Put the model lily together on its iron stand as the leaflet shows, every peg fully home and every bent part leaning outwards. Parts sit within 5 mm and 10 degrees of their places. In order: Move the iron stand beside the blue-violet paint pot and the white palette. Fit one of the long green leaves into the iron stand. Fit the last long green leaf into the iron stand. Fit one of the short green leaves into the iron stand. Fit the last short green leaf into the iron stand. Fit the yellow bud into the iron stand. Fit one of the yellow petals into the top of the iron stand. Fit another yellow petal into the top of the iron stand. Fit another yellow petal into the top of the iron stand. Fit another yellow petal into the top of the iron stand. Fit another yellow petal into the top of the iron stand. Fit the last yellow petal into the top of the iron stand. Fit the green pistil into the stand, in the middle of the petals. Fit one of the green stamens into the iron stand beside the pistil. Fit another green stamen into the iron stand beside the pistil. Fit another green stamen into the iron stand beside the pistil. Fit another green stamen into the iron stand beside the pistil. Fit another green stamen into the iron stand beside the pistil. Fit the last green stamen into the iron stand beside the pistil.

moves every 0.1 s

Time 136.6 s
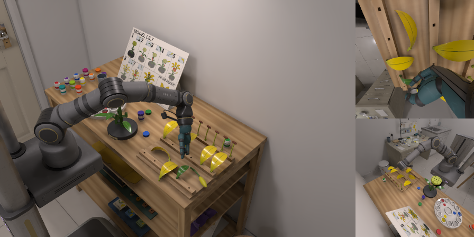C539 R498726475490518402526595515008t513524604i518554605m504534578e438657481

Rm500503504
Rm500503504
Rm500503504
Rm500497500
Rm500503504
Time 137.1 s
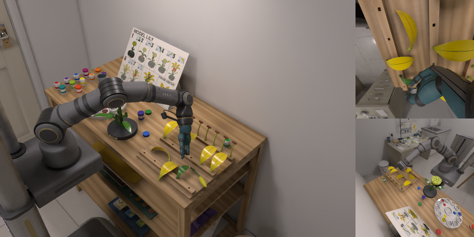C539 R498726475490518402526595515010t513524604i518554605m504537583e438657481

hold
Rm500503504
Rm500504503
Rm500504503
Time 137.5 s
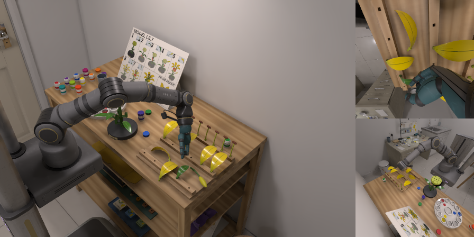C539 R498726475490518402526595515011t513524604i518554605m504540587e438657481

Rm500504503
hold
Rm500501502
Rm500501502
hold
Rm500501502
hold
Rm500501502
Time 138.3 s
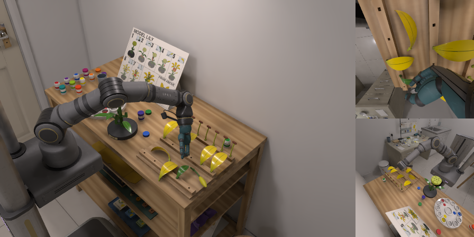C539 R498726475490518402526595515014t513524604i518554605m504546593e438657481

hold
R500501500501499500500m500501502
R498505500505497499500m500501502
R496511500511494497500
R494516500516491496500m500501502
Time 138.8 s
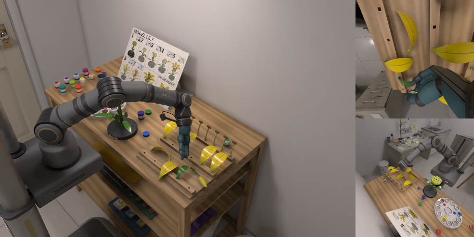C539 R497728475494524403527594521014t512524604i518554605m504547596e437655480

R493520499517490497500
R494521498511493501500m499501502
R497521495503497505500m499501502
R501518492496500508500m500501502
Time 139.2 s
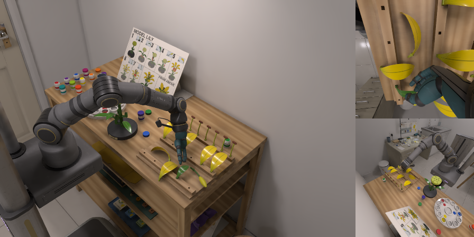C539 R496735474500534406524591533015t512524604i518554605m503548598e435652475

R503513488491502509500m500502502
R503508485490501507500m500502502e510519502
R502505483491499504500m500502502
R501503484494498502500
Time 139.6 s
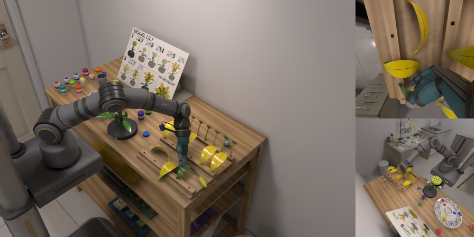C539 R497737469497525403518595524016t512524604i518554605m504550601e439658476

R501501486496498501500m500501502
R500500491497498501500m500501502
R501500495m500501502
Rm500502502
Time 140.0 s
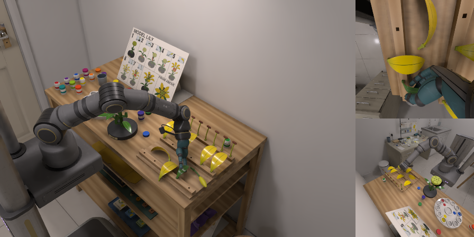C539 R497737466499522402516596522017t512524604i518554605m504552603e439658475

R500500500500500500500m500502502
Rm500502502
hold
Rt500505500i500497500m500496500
Rt501512497i500493498m500493497
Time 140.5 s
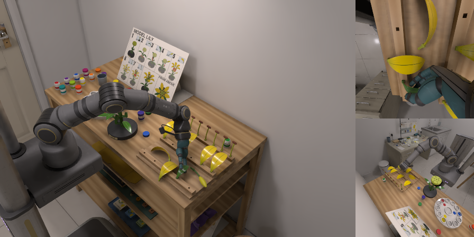C539 R497738466499522402516596522014t513526604i518553605m504552605e439658475

Rt501512497i500493498m500493497
Rt502512497i500493498m500493497
Rt502510497i500493498m500494497
Rt502511495i500493497m500494496
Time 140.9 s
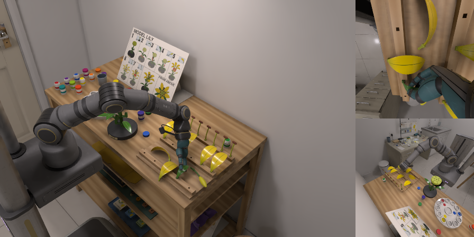C539 R497737466499522402516596522000t514534603i518546604m503546603e439658475

Rt501511495i499493497
hold
hold
Rt500511495
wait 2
R500491500501500498500
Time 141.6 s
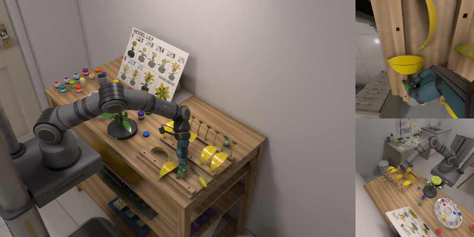C539 R497737466499522403516596522000t513535602i518546603m503546602e439658475

R500482500502500497500
R497473504503499498500
R494469510502498500500
R487471525501496503500
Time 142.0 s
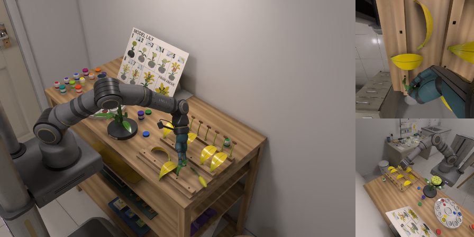C539 R496730468501525403518595524000t513535602i518546603m503546602e436653474

R480474540501494505500
R472478555500491507500e490487516
R467480565500489507500e490488519
R464482570499486506500e489489522
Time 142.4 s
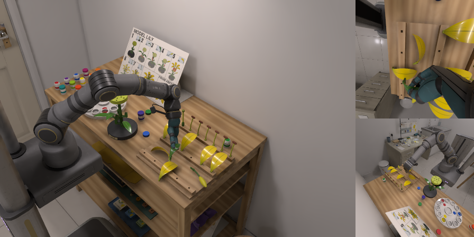C539 R488723485508526404509596526000t513535602i518546603m503546602e432648479

R463483572499484504500e488490525
R462483573499482501500e486490526
R461482573500480499500
R460482572501479497500
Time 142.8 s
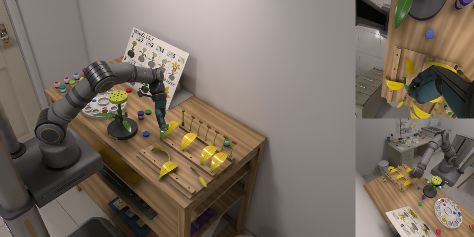C539 R477717508527525407503596527000t513535602i518546603m503546602e428645487

R459482570502477495500
R457482568503476494500
R455483567503475493500e480490521
R452483564504475493500e480491519
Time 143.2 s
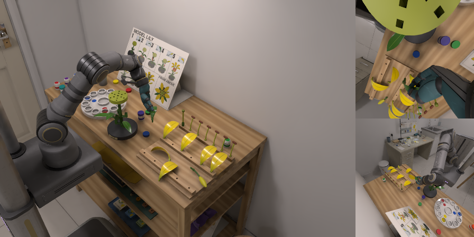C539 R465712530552525418502595530000t513535602i518546603m503546602e422641494

R449484561505475493500e479492517
R445486556505474494500e477490515
R441488551505473496500e477490513
R437491544504472497500e477490510
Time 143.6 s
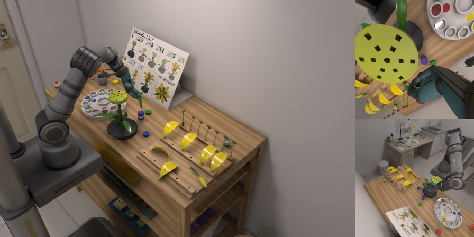C539 R449708549574524437499594535000t513535602i518546603m503546602e415638500

R434494536503472499500e478491507
R433499525501473501500e480491504
R435504514498474503500
R444510505496478504500
